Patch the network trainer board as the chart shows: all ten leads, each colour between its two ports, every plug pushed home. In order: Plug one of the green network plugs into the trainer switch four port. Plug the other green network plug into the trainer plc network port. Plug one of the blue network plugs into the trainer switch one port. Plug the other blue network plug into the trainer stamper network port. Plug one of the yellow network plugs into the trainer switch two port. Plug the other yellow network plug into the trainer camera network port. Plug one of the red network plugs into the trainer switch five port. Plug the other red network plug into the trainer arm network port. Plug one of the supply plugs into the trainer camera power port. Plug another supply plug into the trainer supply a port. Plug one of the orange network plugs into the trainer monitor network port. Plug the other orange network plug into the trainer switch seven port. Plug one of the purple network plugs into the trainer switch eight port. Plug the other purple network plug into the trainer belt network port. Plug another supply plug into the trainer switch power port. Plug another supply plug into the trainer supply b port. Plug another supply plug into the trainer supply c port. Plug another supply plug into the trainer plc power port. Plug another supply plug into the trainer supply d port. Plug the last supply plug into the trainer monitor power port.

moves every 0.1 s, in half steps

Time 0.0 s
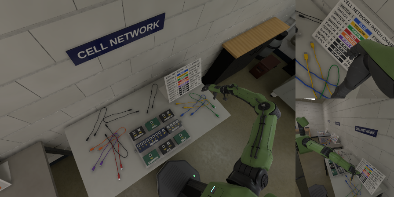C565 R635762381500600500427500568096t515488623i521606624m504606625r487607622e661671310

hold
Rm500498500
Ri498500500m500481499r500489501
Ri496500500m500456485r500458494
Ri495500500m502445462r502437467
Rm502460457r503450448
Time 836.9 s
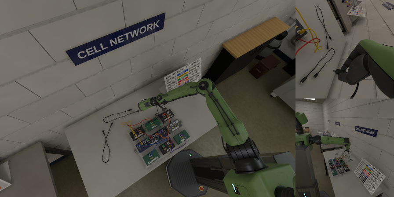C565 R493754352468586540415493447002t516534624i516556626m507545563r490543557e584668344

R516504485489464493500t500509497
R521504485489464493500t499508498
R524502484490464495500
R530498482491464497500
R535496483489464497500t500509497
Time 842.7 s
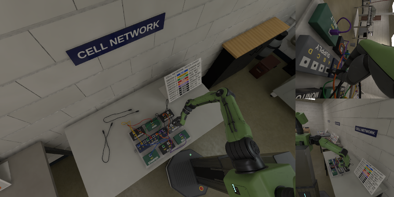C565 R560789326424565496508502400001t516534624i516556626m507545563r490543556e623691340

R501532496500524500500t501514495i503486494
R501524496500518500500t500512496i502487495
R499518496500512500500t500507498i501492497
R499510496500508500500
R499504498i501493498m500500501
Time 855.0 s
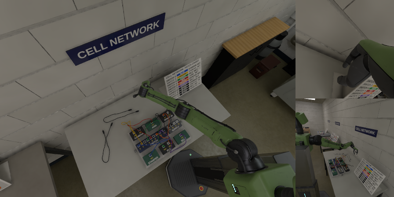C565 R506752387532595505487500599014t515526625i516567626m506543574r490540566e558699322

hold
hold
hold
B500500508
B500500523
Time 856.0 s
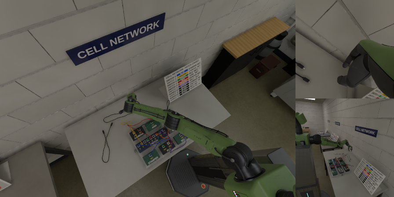C565 R478752359531594510468500595014t515526625i516567626m506543574r490540566e542699307

hold
R505500508
hold
hold
hold
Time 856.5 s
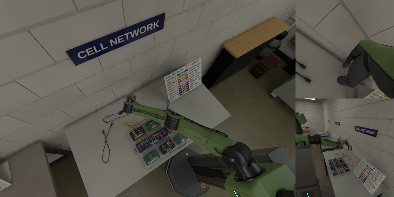C565 R477752359531594510468500595014t515526625i516567626m506543574r490540566e541699305

hold
R502504500
R502514502e500516500
R500528500e500530500
R498538498e500540500
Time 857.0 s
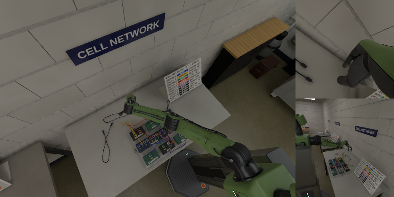C565 R478757359531595510468500595014t515526625i516567626m506543574r490540566e541702305

R498544498e500542500
R500550500e500544498
R502548500e500544500
R502544500e500542500
R500540500e500540500
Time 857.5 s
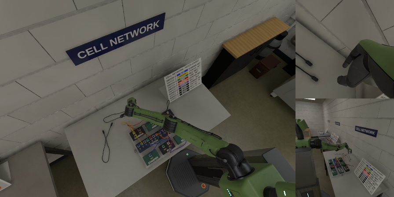C565 R478769359531595510468500595014t515526625i516567626m506543574r490540566e541714305

R500540500e500542500
R500542500e500542500
R500542500e500542500
R500542500e500542500
R500544500e500544500
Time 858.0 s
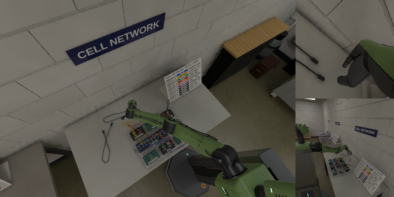C565 R478781359531595510468500595014t515526625i516567626m506543574r490540566e541725305

R500542500e500544500
R500544500e500544500
R500542500e500544500
R500542498e500544500
R500542498e500544500
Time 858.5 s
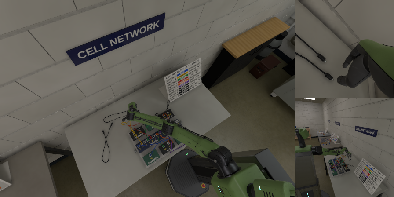C565 R478793359531595510468500595014t515526625i516567626m506543574r490540566e541738305

R500538500e500542500
R500528500e500536502
R500514500e500522502
hold
hold
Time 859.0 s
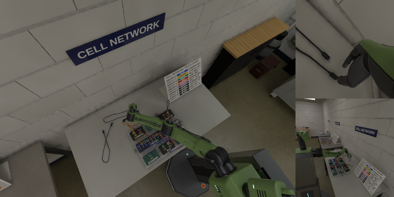C565 R477798359531594511468500595014t515526625i516567626m506543574r490540566e541745305

hold
hold
hold
R504514504
R509526509
R511532511
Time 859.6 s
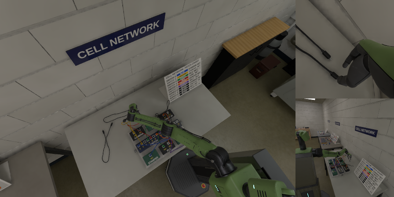C565 R478801360531594510468500595014t515526625i516567626m506543574r490540566e541745305

R511534511
R511532509
R509528507
R506524503
R504522502500500502500
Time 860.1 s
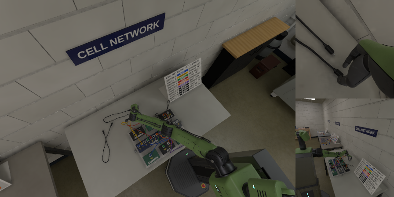C565 R481809362531595510468500595014t515526625i516567626m506543574r490540566e541747304

R502516500
R502512500
R502508500
hold
R500500500500500500500
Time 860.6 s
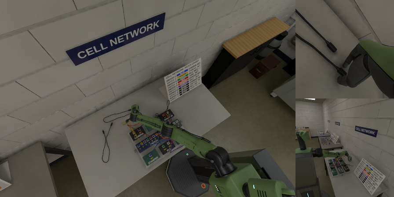C565 R481812362530595510468500595014t515526625i516567626m506543574r490540566e541748304

hold
Rt500506500i500495500
Rt500507500i500494500
Ri500493500
Rt500505500i501493500
Rt500505500i501493500
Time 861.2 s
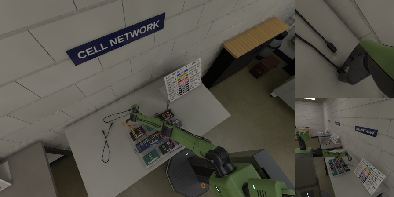C565 R481812363530595510468500595003t515534625i516560626m506543574r490540566e541748304

Rt500505500i501492500
Rt500503499i501495498
Rt501508497i502490496m500500498r500500499
Rt501514495i502486494m500500497r500500497
Rt501511496i501489496m500500497
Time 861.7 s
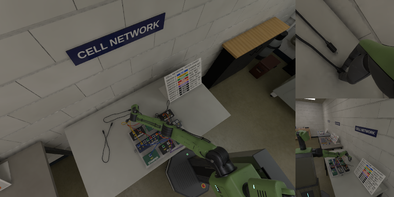C565 R481812363530595510468500595000t515535625i516557626m506543572r490540564e541748304

Rt501507498i501493498m500500497r500500497
Rm500500497r500500497
Rm500500497
Rm500500497r500501497
hold
Rm500500497
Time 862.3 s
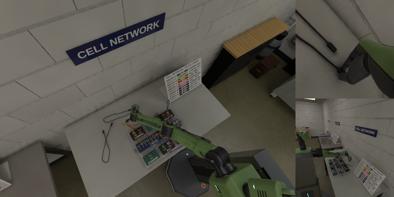C565 R481812362530595510468500595001t515535624i516557626m506544567r490541559e541748304

R498490500t501508497i501492497m500501498r500501499
R498476502502502498500t501509497m500501498r500501499
R500462504502506498500r500501499
R505452506504506498500
R507442511508504495500
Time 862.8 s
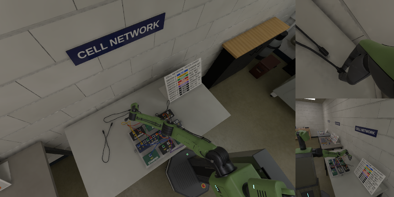C565 R482803364532594512471498596001t515535624i516557626m507545565r490542557e542746306

R512438517511500493500
R517438524519494492500
R519442528525486489500
R521452524527480487500i501491497m500500499r500500499
R518462518527478485500t501508498
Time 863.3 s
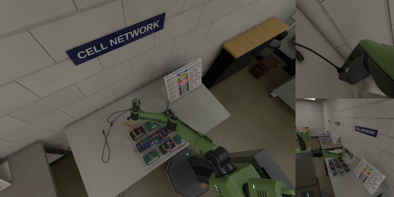C565 R486788371537586534459482589001t515535624i516557626m507545564r490543557e550746315

R518470514525476485500i501492498
R516476515524476483500
R514484517522476484500
R510490519520474484500
R499500526517472486500
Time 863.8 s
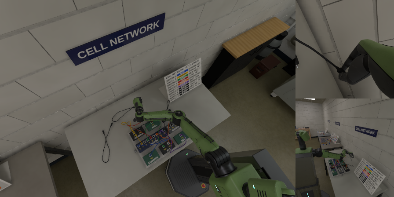C565 R490782377537571561436472571001t515535624i516558626m507545564r490542556e561743324

R487508533513468491500
R478516536508466495500
R474518537506464497500
R473520535504462500500t501510497i502490496
R473518533502462500500t501512496i502488495m500500499
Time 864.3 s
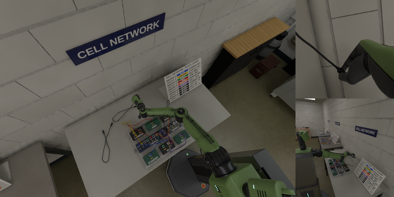C565 R483787387517565574415471544001t515535624i516557626m507545564r490542556e565739328

R475518531500462500500t501513496i502486495
R481518526498462500500t502515495i503485495r500501499
R484516522496462500500t502517494i503484494
R488512517496462500500i503483493
R493510513494462499500t502517494
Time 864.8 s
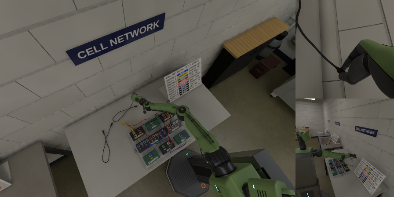C565 R477791393491567574405473512000t515535624i517557626m507545563r490543556e568736330

R497508510494462499500t502515495i502485494
R501506508492464499500t502510497i501491497
R504506504492464499500t502509497i501492497
R510504499492462497500t501508498
R518500494491462495500i501491497
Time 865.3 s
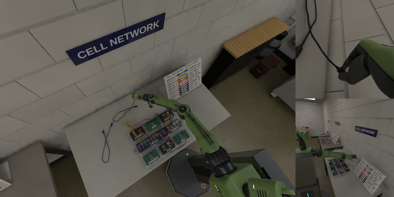C565 R478793394468572561405475480001t516535624i516558626m507545563r490543555e569733332

R523498492491464495500
R529496487491464495500r500500501
R535494484491464491500
R540490482491464489500t501509497
R544490479491466489500t501511496i502489496
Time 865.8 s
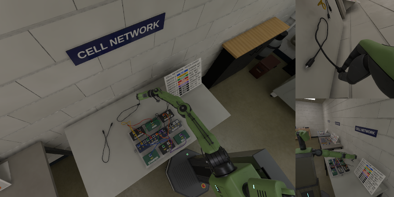C565 R486792390456579542415479452001t516535624i516558626m507545563r490543556e570730333

R546492479493466487500t501512496i502487496
R546496477498468480500t501514496i502485495r500500499
R542502480502472478500t501515495i502484494
R529520485512480475500t502517494i503482493
R517538490519490474500t501514495i503485494
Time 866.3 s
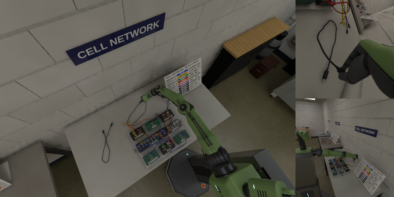C565 R497794385463586536427497432000t516536624i516557626m507545563r490543556e571725335

R511550491522496478500t501513496i502487495
R511556487518500482500t501514495i502485494
R508550483509504491500t501516494i502483493
R506542481500508502500t502517494i503482493
R502534480493508509500t501514495i502485494
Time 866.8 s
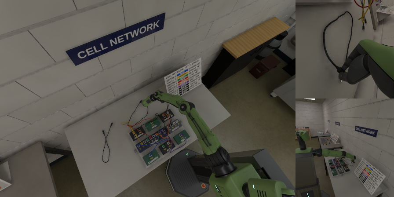C565 R499807381472585545425509435000t516536624i516557626m507545563r490543555e572724335

R498526480489508509500t501509497i502490497
R494518482491506509500t500507498i501492497
R495512486493506507500t500506498i501494498
R497506490t500502499i500498499
Rt500499500i500501500
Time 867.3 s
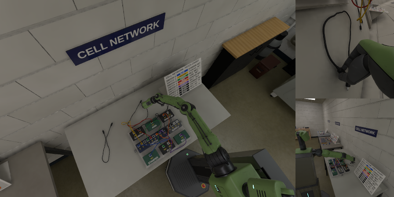C565 R498811378469586540421501438002t515534624i516558626m507545563r490543555e575729335

Rt500498500i500502500
Rt500497500i499503500
Rt500496500i499504500
Rt500493500i499508500m500499505r500498504
Rt500495500m500499504r500497506
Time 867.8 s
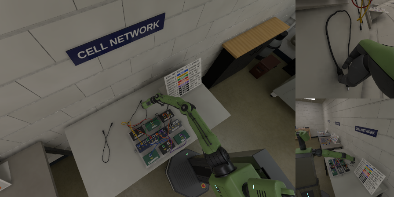C565 R498811378469586540421501438012t515528624i515565626m507544565r490542558e575729335

Rm500499508r500498507
Rr500499506
Rm500501504r500500504
Rm500500502
Rm499500502r500500501
hold
Rm500500502r500500501
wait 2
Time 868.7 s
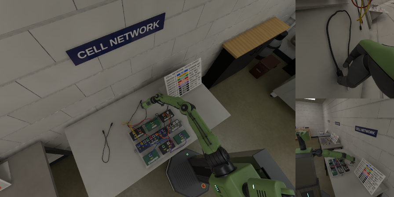C565 R498811378469586540421501438014t515526624i515568626m506543574r490540566e575729335

R502490502504496498500
R500480504507490493500
R500472504509484487500
R498468502508482483500
R496468498510480481500
